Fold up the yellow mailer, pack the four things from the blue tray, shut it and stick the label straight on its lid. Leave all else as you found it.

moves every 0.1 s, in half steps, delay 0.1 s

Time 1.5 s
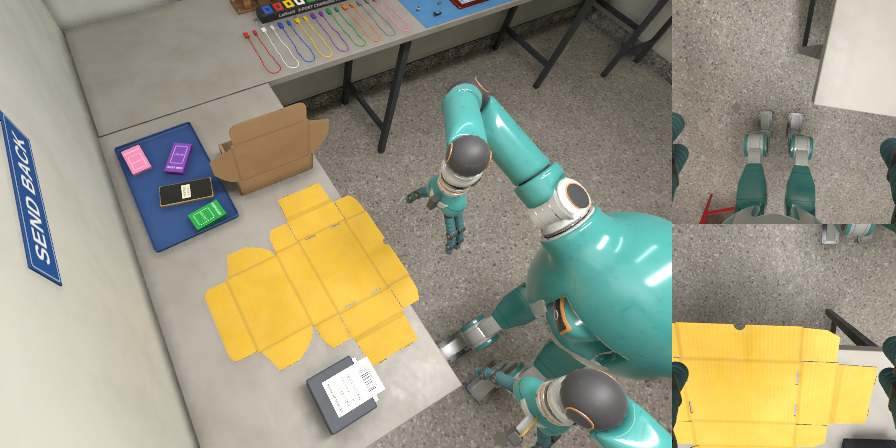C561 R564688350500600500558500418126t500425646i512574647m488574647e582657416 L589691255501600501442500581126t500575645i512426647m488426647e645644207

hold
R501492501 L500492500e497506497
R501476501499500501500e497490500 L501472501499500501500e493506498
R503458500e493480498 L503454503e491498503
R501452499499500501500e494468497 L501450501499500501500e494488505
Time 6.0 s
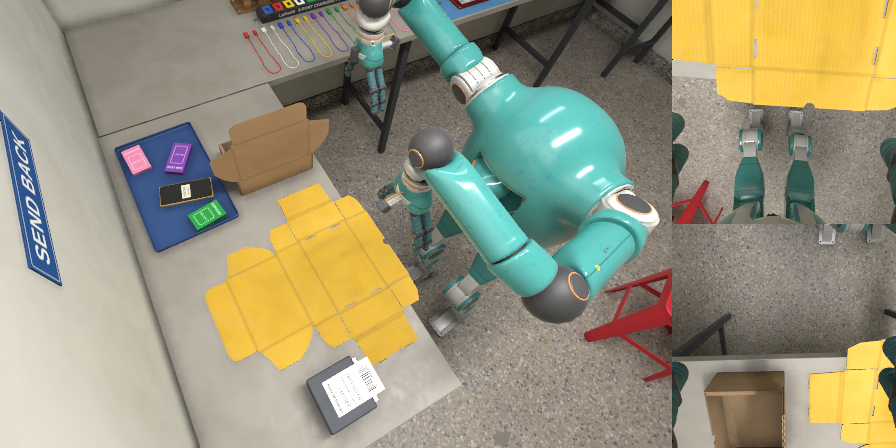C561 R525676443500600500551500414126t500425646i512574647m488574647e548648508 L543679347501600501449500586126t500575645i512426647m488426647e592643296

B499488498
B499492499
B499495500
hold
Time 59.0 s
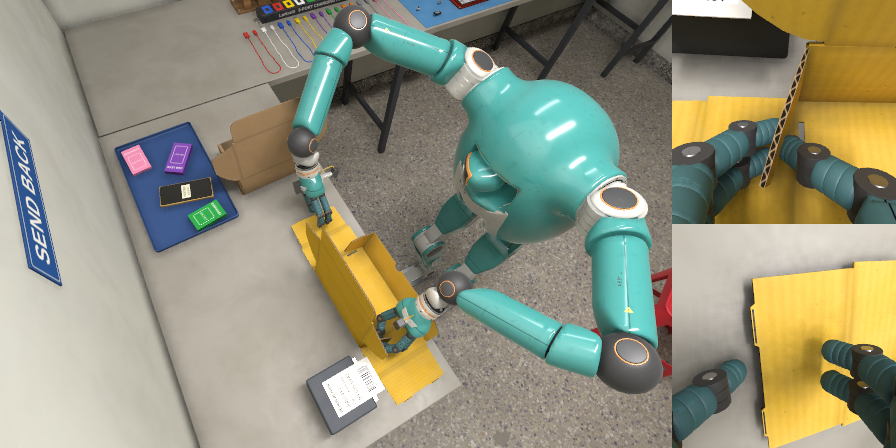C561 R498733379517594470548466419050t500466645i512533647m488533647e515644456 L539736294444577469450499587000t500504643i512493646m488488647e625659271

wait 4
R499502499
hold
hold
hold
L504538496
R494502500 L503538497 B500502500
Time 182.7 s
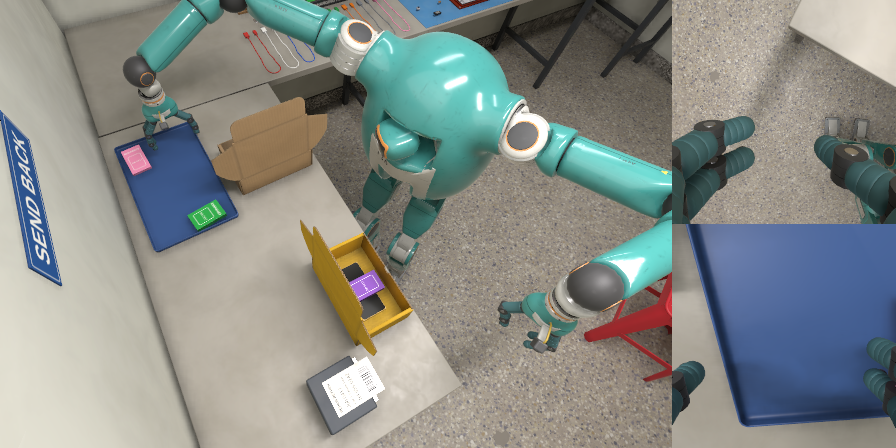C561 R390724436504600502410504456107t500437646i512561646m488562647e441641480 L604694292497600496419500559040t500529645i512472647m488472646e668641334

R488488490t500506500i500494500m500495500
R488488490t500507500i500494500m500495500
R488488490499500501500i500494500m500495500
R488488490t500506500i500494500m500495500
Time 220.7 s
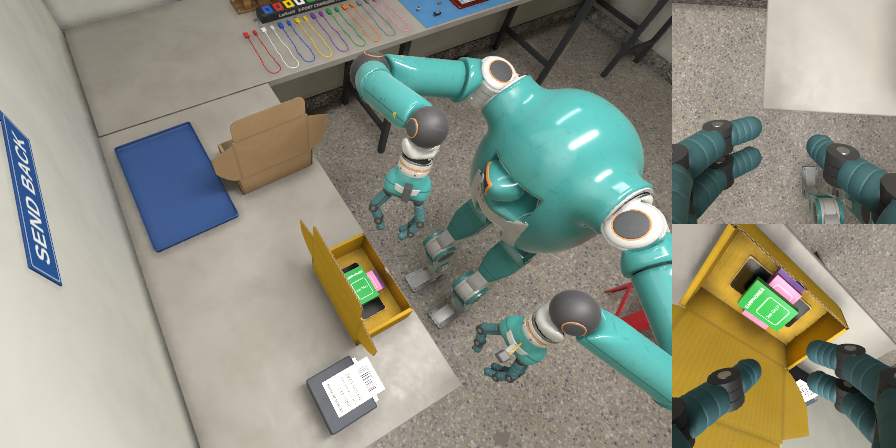C561 R536678342488592463598504480030t500476645i512523647m488523646e525653431 L586705282474595485450500587030t500524646i512477647m488477647e663672259

R451466494484468512500 L449508545494500511500
R451468494484468512500 L449508545494500511500
R452468493484468512500 L449508545494500511500
R452468490484468512500 L451508544495500510500
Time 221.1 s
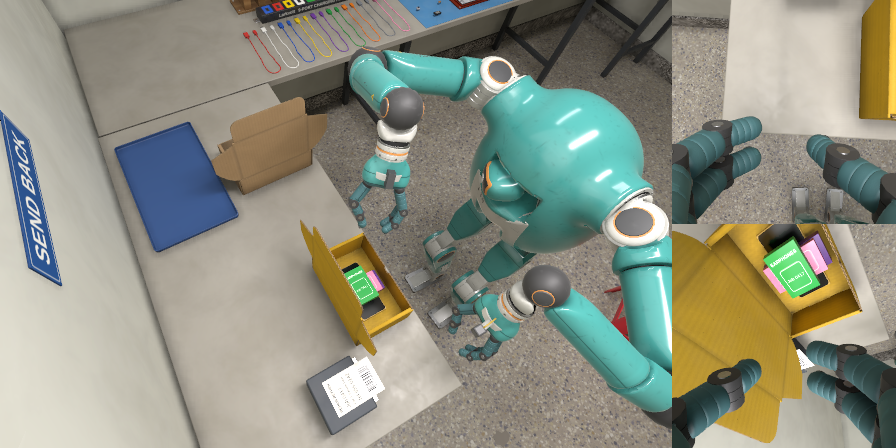C561 R526670340491586449599512503030t500476645i512523646m488523646e525655436 L575706292466592480450500587030t500524646i512477647m488477647e648678260

R452472487484468512500 L451508544495502510500e444502514
R452478484484468512500 L449508542494502511500e447490514
R454484477484468512500 L449508542494500511500e446500518
R456494470485470514500 L451512541495500513500
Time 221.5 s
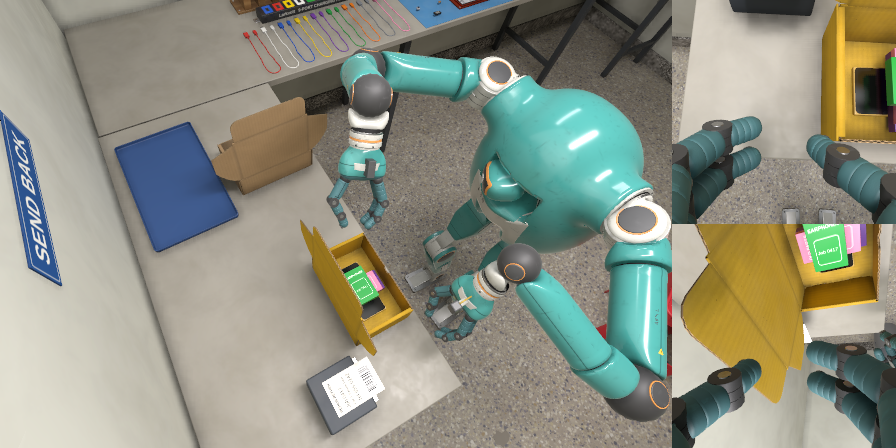C561 R516664337498578438594522525030t500476645i512523646m488523646e524658435 L563708301459588477451500587030t500524646i512477647m488477647e635678264

R457498466484470515500 L454516533495500513500
R457506460484468512500 L461530517494500511500
R460506461486470511500 L467540503494500511500
R475506474491482508500 L482530498
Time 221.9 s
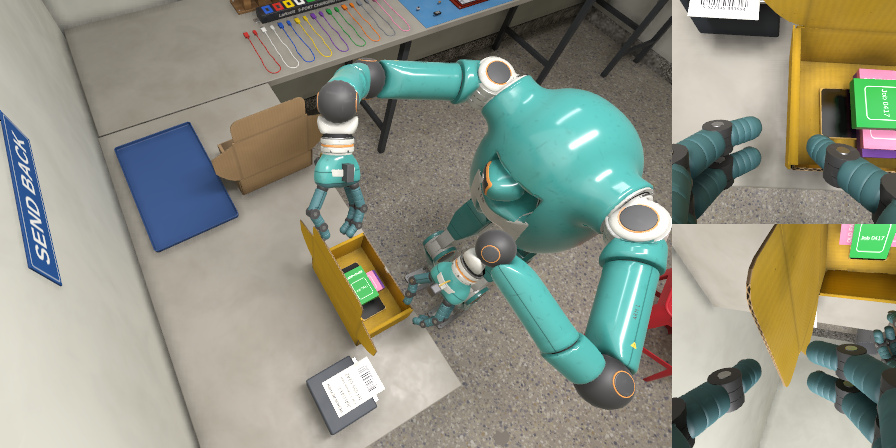C561 R506664329507571430584534542030t500476645i512523646m488523646e525661428 L554713306452583473451500587030t500524646i512477647m488477647e629683268

R492502491496494504500
hold
hold
R507504502 L485528492t500497500i500503500m500503500
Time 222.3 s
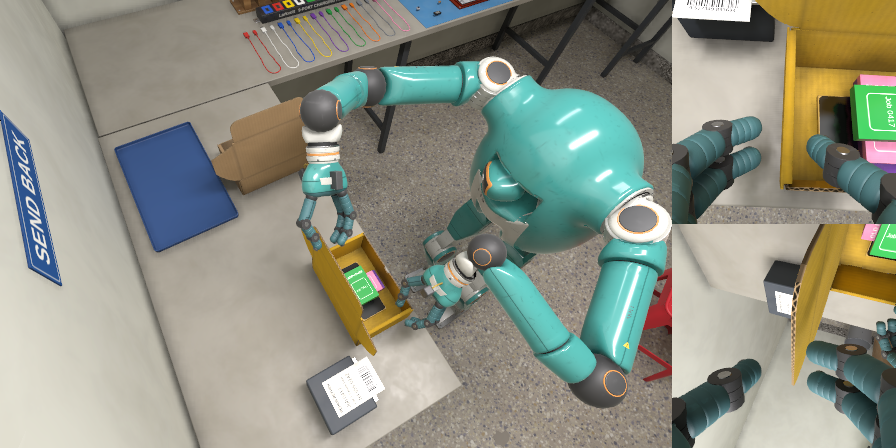C561 R505664326509569428581537546030t500476645i512523646m488523646e525662427 L552715306450582472451500587030t500524646i512477647m488477647e629684268

R513508502501502499500t500504499i500498499m500497499 L471552486500502500500t500495499i500504499m500503499
R507512502t500499500i500501500m500500501 L476554489t500496500i500504500m500503500
R503514500503500497500t500504499i500497499m500497499 L487540495t500495500i500505500m500505500
R500522500504500493500t500502501i500498501m500498501 L497538500t500496500i500504500
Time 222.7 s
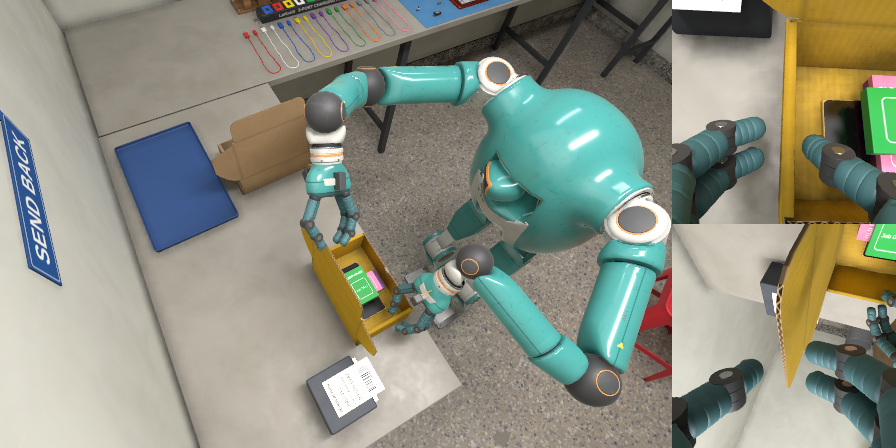C561 R506666327509569428582536545028t500477645i512522646m488522647e525663428 L548725304450582473452500587023t500520645i512481647m488480646e629689269

R499530499503500492500t500503501i500497501m500496500 L500532500t500495500i500505500m500505500
R497534500503500492500t500502501i500497501 L500520500t500495500i500505500m500505500
R497530500504500493500t500506498i500495499m500495499 Lt500495500i500505500m500505500
R500518500t500501500i500498500m500499500 Lt500495500i500505500m500505500
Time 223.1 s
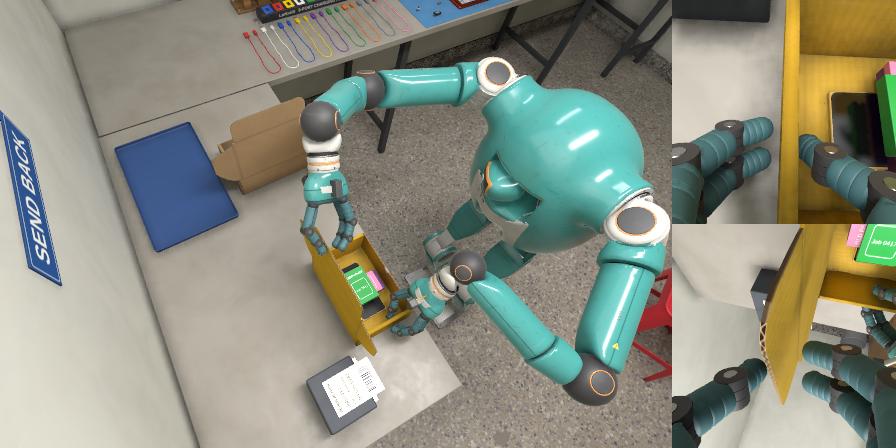C561 R506672327513571430583530546022t500480646i512519647m488519647e525666427 L548730304450582473452500588011t500514645i512486647m488485647e630691269

R501506499501500499500 Lt500495500i500505500m500505500
R500500500 Lt500501500i500501500m500505500
R500500500t500503500i500496500m500496500 Lt500493497i500505498m500505498
Rt500505500i500495500m500495500 Lt500486493i500511495m500509495
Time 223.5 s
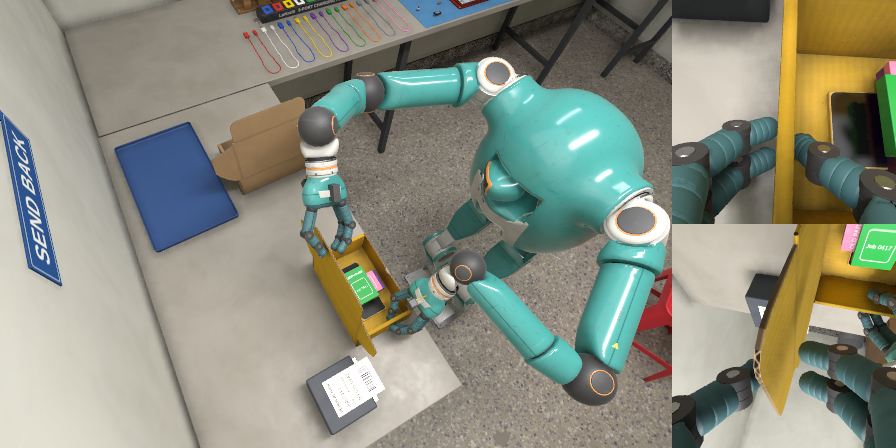C561 R506674327514571431584529546019t500481645i512518647m488518647e525667427 L548730304450582473452500588007t500513646i512488647m488489647e630691269

Rt500505500i500495500 Lt500480489i500515493m500513493
Rt500505500i500495500m500495500
Rt500505500i500495500m500495500 Lt500482491m500513494
Rt500505500i500495500m500495500
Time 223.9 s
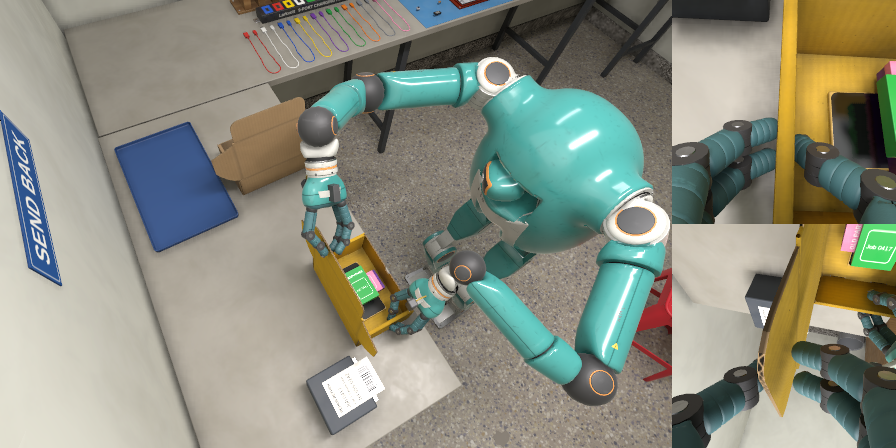C561 R506674327514571431584529546008t500487645i512512647m488512647e525667427 L548730304450582473452500588004t500511645i512490646m488490646e630691269

Rt500505500i500495500m500495500
Rt500499500i500499500m500495500
Rt500504498i500496498m500498499
Rt500511495i500491496m500494497
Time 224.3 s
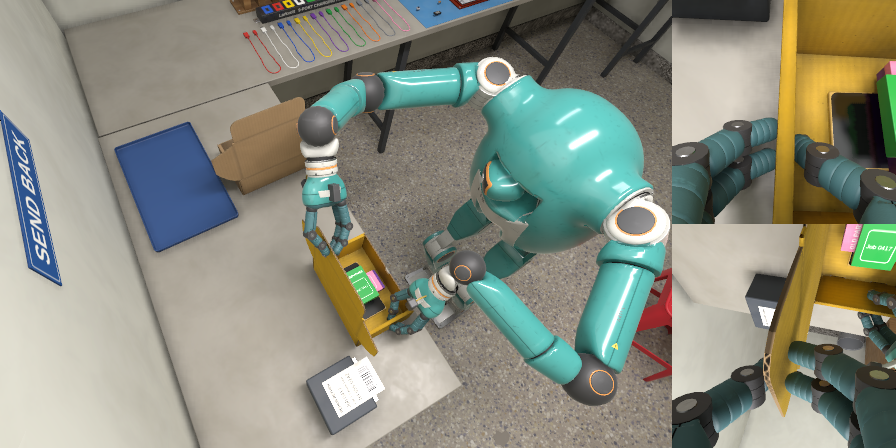C561 R506674327514571431584529546002t500489646i512510648m488506647e525667427 L548730304450582473452500587004t500511645i512490646m488490646e630691269

Rt500518491i500486493m500490494
Rt500519490i500484493m500488494
hold
Ri500484493
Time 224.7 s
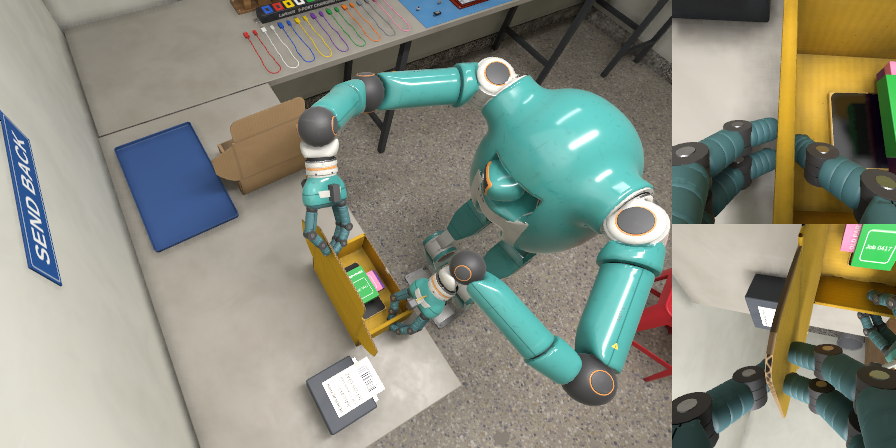C561 R506674327514571431584528546000t500492645i512509647m488505645e525667427 L548730304450582473452500588004t500511645i512490646m488490646e630691269

hold
hold
Re500490506
Re498472516
Re498460518
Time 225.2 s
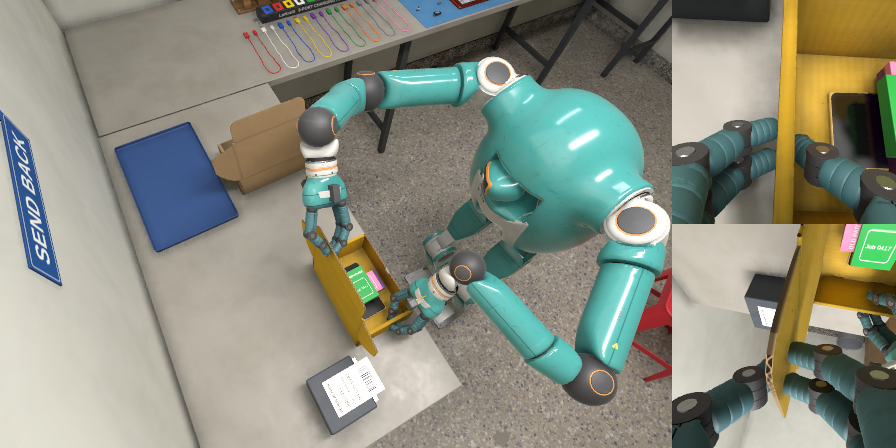C561 R506674326514571431584528547000t500492645i512509647m488505645e525664429 L548730304450582473452500587004t500511645i512490646m488490646e630691269

Re499456520
Re502454520
Re504458516
Re505456511
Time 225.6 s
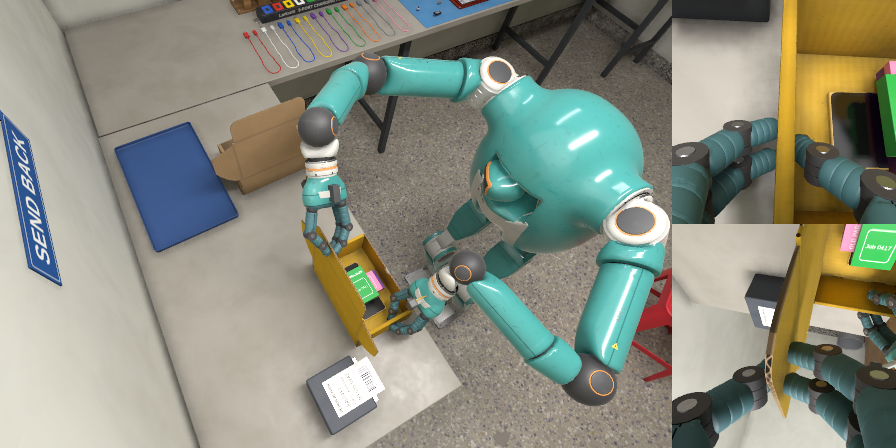C561 R506674326514571431584528546000t500492645i512509647m488505645e525655432 L548730304450582473452500587004t500511645i512490646m488490646e630691269

R500498500e508456509
Re508460506
Re510458505
Re511458503
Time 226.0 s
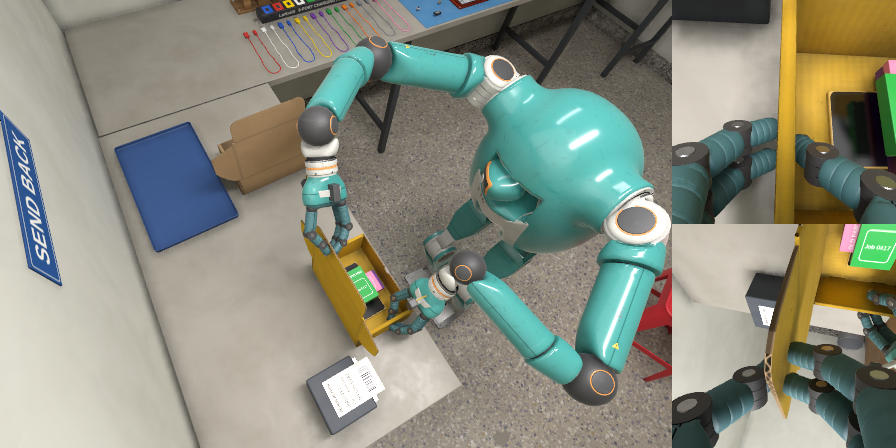C561 R506674326514571431584528546000t500492645i512509647m488505645e527646434 L548730304450582473452500587004t500511645i512490646m488490646e630691269

Re511460500
Re514458500
Re514460498
Re513466496
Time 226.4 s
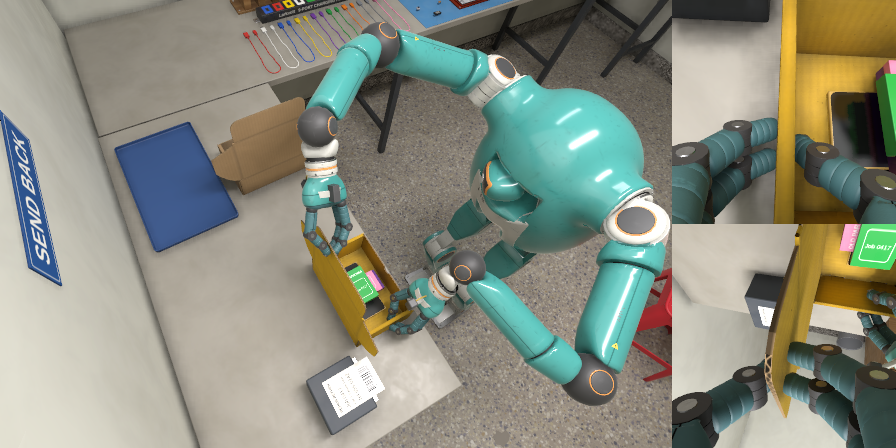C561 R506674326514571431584528546000t500492645i512509647m488505645e530637434 L548730304450582473452500588004t500511645i512490646m488490646e630692269

hold
hold
hold
hold
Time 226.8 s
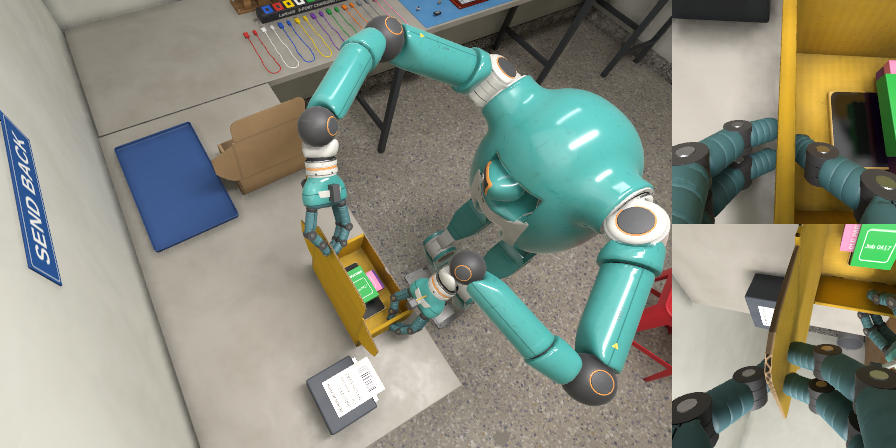C561 R506674326514571431584528546000t500492645i512509647m488505645e531635433 L548730304450582473452500587004t500511645i512490646m488490646e630691269

hold
hold
Re493514504
Re489530505 Le499506499
Re486538505
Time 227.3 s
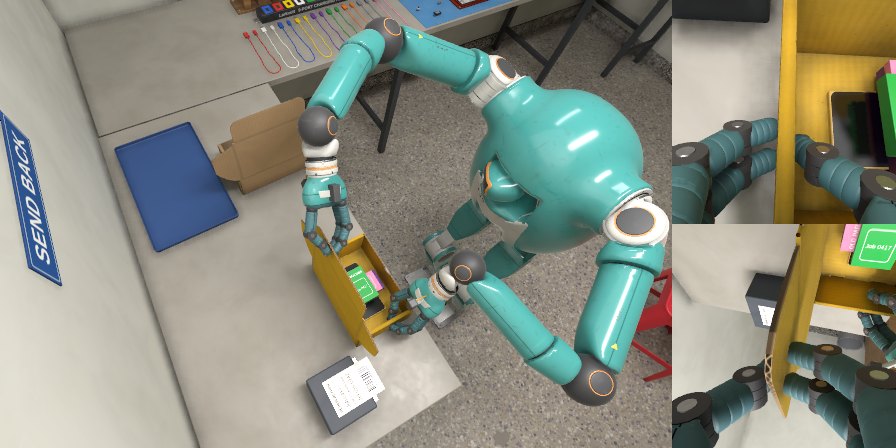C561 R506674326514571431584528546000t500492645i512509647m488505645e529638434 L548730304450582473452500587004t500511645i512490646m488490646e630692269

Re489536505
Re489536500
Re489538497
Re489542497
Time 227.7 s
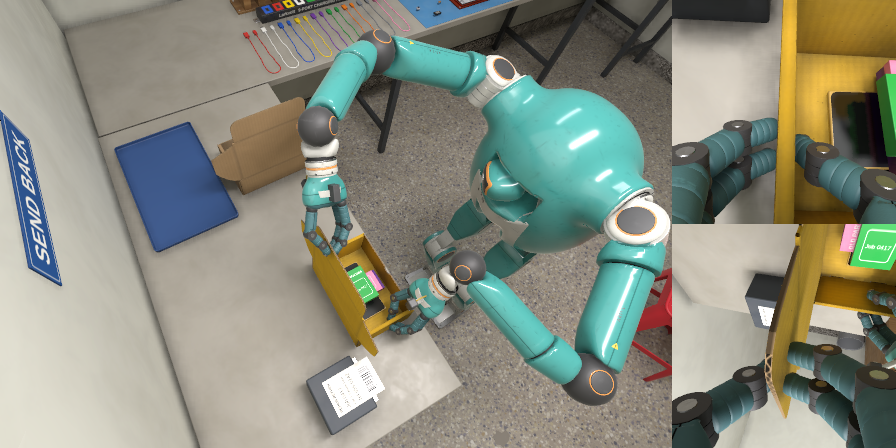C561 R506674326514571431584528546000t500492645i512509647m488505645e527646434 L548730304450582473452500588004t500511645i512490646m488490646e630691269

Re490540495
Re493538496
Re495540491
R504502502496500507500e493542504
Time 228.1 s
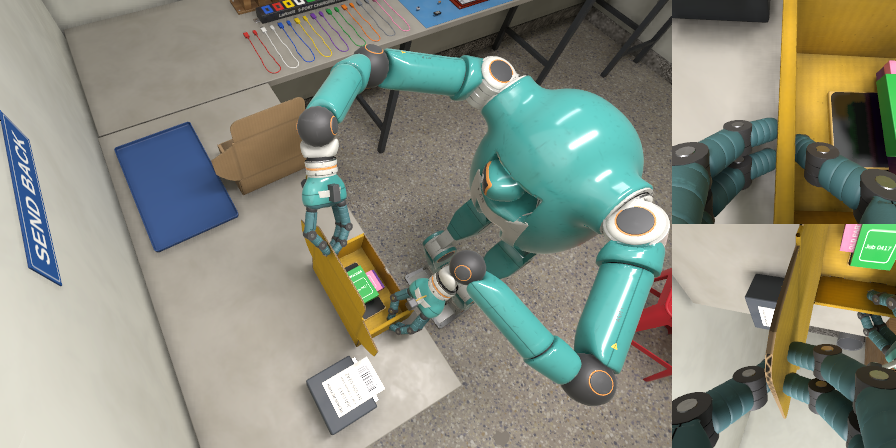C561 R506674327514571431584528546000t500492645i512509647m488505645e525655432 L548730304450582473452500587004t500511645i512490646m488490646e630691269

R508504506489500521500e493532531
R514502509485500531500
R515502510482500533500
R515506508481500532500i500483492m500490495
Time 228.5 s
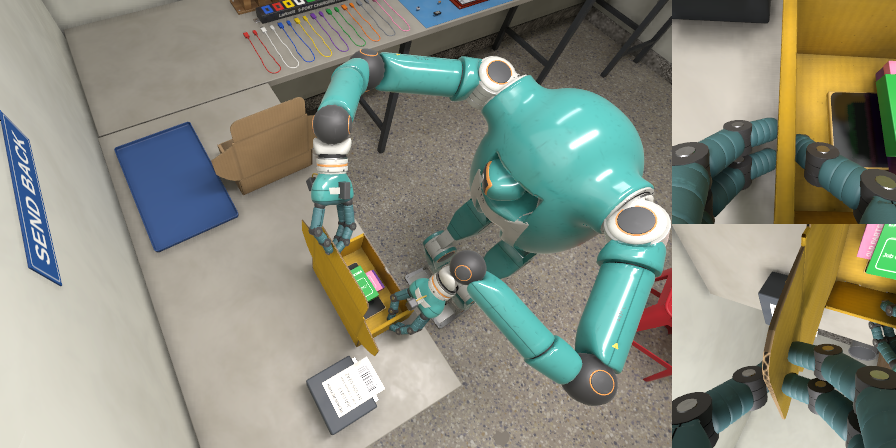C561 R508674328501566424577548542000t500491645i512510647m488504645e524660441 L548730304450582473452500588004t500511645i512490646m488490646e630691269

R513508507482500533500
R510510507482498533500
R510514507482498533500m500492496
R508518506485500533500
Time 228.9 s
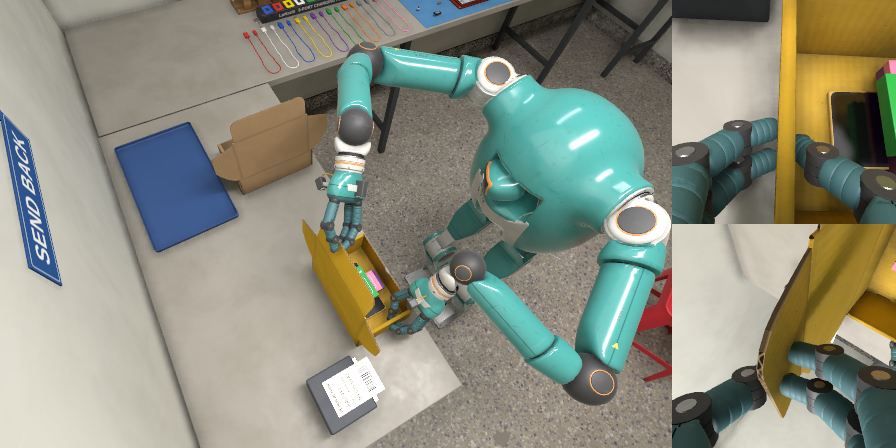C561 R511675329487553416563570534000t500491645i512510647m488503645e524663450 L548730304450582473452500588004t500511645i512490646m488490646e630691269

R506522503485502533500
R503526503485504533500
R501530501485504533500
R500534500488506534500
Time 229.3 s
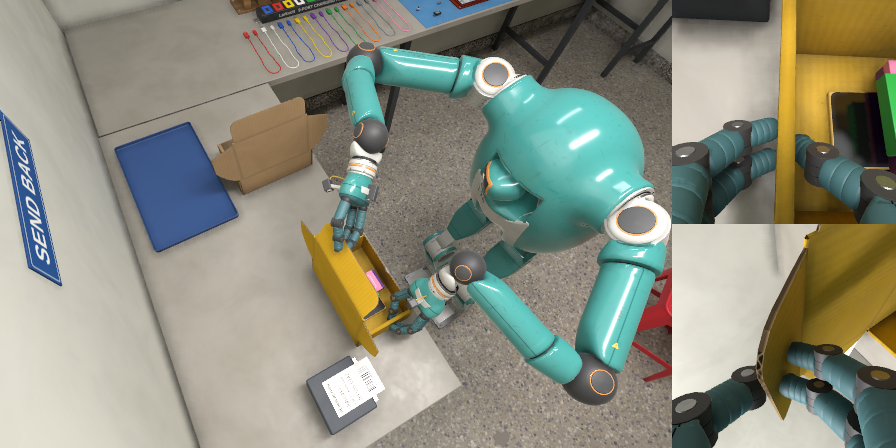C561 R512678330474537411544587523000t500490645i512509646m488503644e525669455 L548730304450582473452500587004t500511645i512490646m488490646e630691269

R499536499489508532500
R499536499489512532500
R497536497488514531500
R494534497486514532500t500519490i500487494m500492497
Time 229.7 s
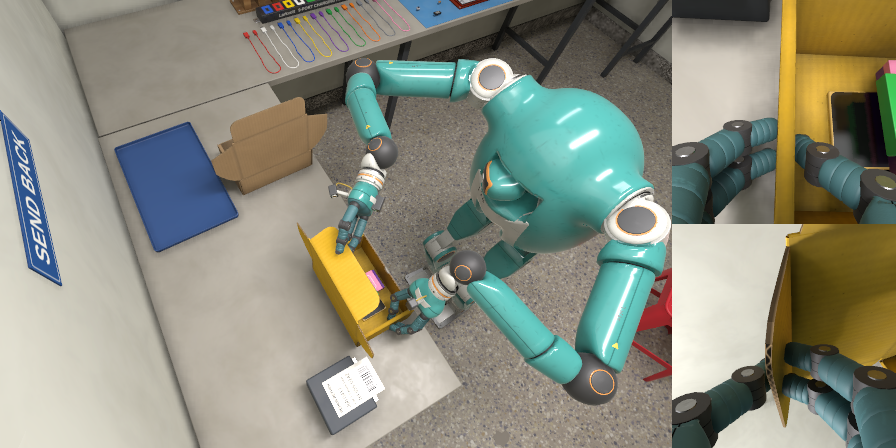C561 R512683330461520410522597512000t500491645i512506646m488504645e526683455 L548730304450582473452500587004t500511645i512490646m488490646e630691269

R492534494486514532500
R487538493486516529500
R486538491485516528500
R485538490485516528500
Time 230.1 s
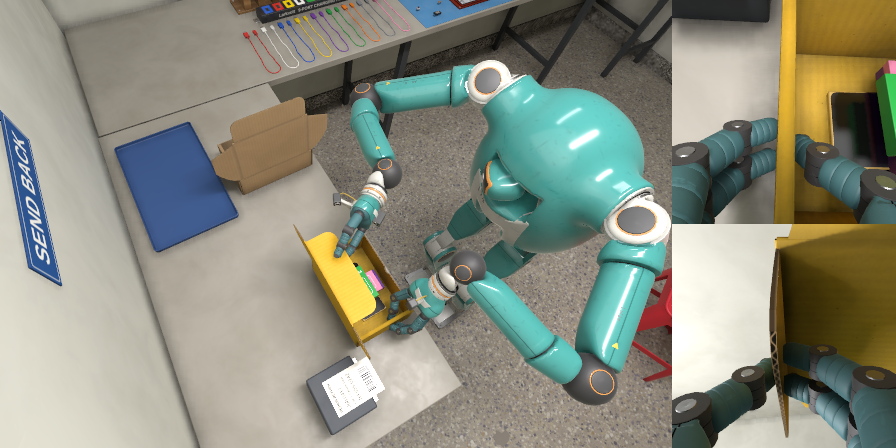C561 R510688329450499413500600499000t500491645i512505646m488505645e531702452 L548730304450582473452500587004t500511645i512490646m488490646e630691269

R481538488485516525500e538582476
R476540487487514524500i500489495m500490496e542578472
R475540485487514521500e548576469
R481536488491512514500e540560473
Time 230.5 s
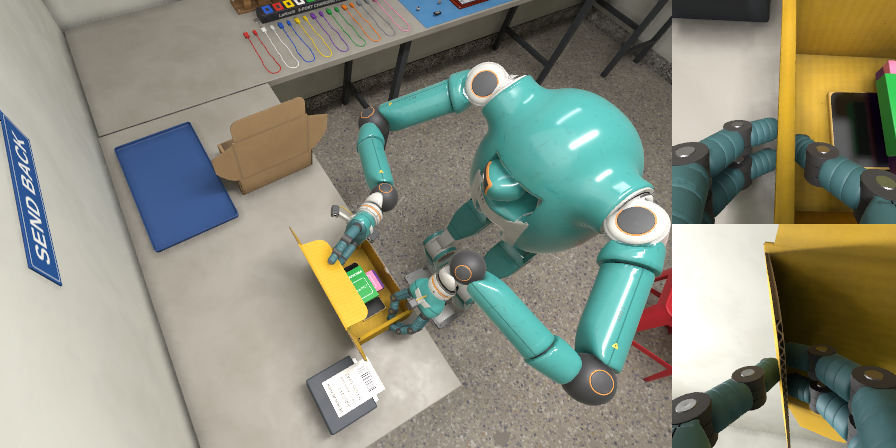C561 R506693326444479420480597488000t500491645i512505646m488506646e540718447 L548730304450582473452500587004t500511645i512490646m488490646e630691269

Ri500490495m500488495
R497508500502502496500t500510495i500495497m500494497
R507494504508500485500t500499500i500501500m500499500
R514486509511500476500t500498500i500502500m500501500 Lt500491496i500508497m500507498
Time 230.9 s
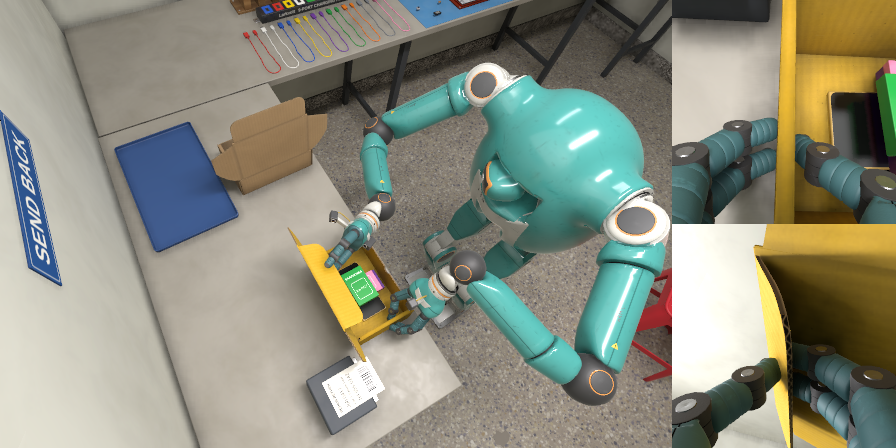C561 R506694326443480420481598489000t500490645i512505646m488507646e540719446 L548730304450582473452500587004t500511645i512490646m488490646e630692269

R515482510514498474500t500498500i500503500m500502500 Lt500501500i500501500m500501500
R518478510515496475500t500498500i500504500m500504500 Lt500501500i500499500m500499500
R522474512515496475500t500494500i500509501m500508500 Lt500502500i500497500m500497500
R531470518514496474500t500494499i500508501m500508500 Lt500503500i500496500m500496500
